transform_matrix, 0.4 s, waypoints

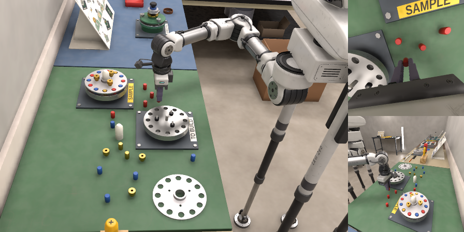R 655 -167 906, 0 0 -100, 2 -100 0, 14. Base. Camera 743 895 1729, -11 -75 -65, -99 7 8
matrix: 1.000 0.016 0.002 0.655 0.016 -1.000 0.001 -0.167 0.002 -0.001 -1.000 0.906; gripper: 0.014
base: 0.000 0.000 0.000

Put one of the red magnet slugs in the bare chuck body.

matrix: 1.000 0.017 0.001 0.621 0.017 -1.000 0.000 -0.112 0.001 0.000 -1.000 0.959; gripper: 0.000
base: -0.001 0.000 -0.001
